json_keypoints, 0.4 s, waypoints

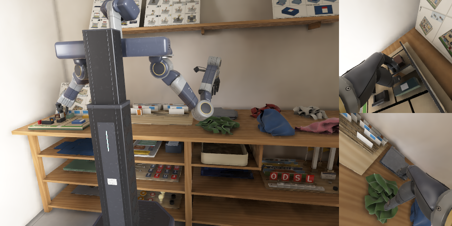R 352 -461 223, 0 0 -100, 100 0 0, 96, tips 15 -12 123, 21 106 124, 4 106 125, -13 107 122, -28 104 102. L 459 681 64, 1 2 -100, 6 -100 -2, 13, tips 15 -33 124, 24 -61 126, 6 -61 125, -10 -41 62, -22 -40 55. Base. Camera -1003 -441 477, 95 17 -26, 17 -98 -3
{"right": {"points": [351.9, -461.5, 343.3, 293.6, -461.4, 223.4, 409.6, -461.4, 223.1], "thumb": [15.0, -12.0, 123.1], "index": [21.1, 105.7, 124.2], "middle": [4.0, 106.3, 125.3], "ring": [-12.5, 106.7, 121.6], "little": [-28.1, 104.4, 102.2]}, "left": {"points": [457.4, 678.9, 184.0, 459.9, 664.2, 63.8, 457.9, 697.4, 64.3], "thumb": [15.1, -32.6, 124.5], "index": [24.1, -61.1, 125.7], "middle": [6.4, -60.7, 125.4], "ring": [-9.9, -40.7, 62.3], "little": [-22.1, -40.4, 55.1]}, "base": [0.0, 0.0, 0.000]}

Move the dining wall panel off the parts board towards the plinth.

{"right": {"points": [351.8, -461.5, 343.2, 293.5, -461.5, 223.4, 409.5, -461.5, 223.1]}, "left": {"points": [460.6, 670.0, 214.5, 462.1, 654.7, 94.3, 461.9, 688.9, 94.8], "thumb": [14.9, -31.8, 124.5], "index": [24.1, -61.2, 125.7], "middle": [7.1, -61.4, 125.4], "ring": [-9.9, -40.7, 64.3], "little": [-20.9, -38.6, 59.9]}, "base": [0.0, 0.1, 0.000]}
